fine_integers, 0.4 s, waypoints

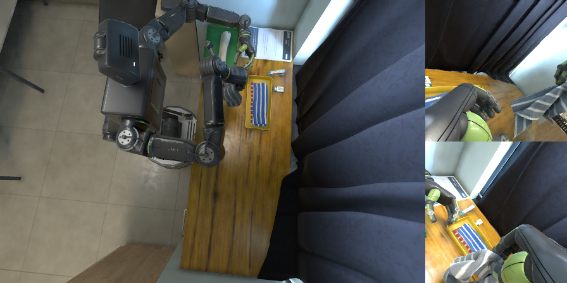R 424 74 1078, 0 -1 -100, 94 35 0, 0, tips 16 45 122, 21 58 126, 4 56 125, -13 51 122, -28 54 110. L 459 246 941, -49 -86 -18, -87 49 2, 34, tips 15 -22 124, 21 -71 125, 4 -72 125, -13 -72 122, -28 -74 109. Base. Camera 367 -360 1922, -2 20 -98, 100 8 0
42351,7442,107765,17930,25768,-102,0,1649,4516,12185,2105,5826,12565,411,5647,12493,-1289,5130,12191,-2802,5419,10954,45884,24639,94150,9205,-15569,7503,3418,1473,-2243,12398,2132,-7148,12537,352,-7174,12510,-1295,-7179,12180,-2751,-7419,10915,0,0,0

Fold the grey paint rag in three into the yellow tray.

42313,7941,109765,18069,25676,11,0,1729,5728,11648,2020,4541,12073,456,5245,12259,-1290,5217,12193,-2787,5510,10956,45150,21074,92650,7535,-14117,7429,3430,1483,-2219,12400,2126,-7110,12533,355,-7118,12506,-1291,-7142,12175,-2751,-7421,10914,7,20,1
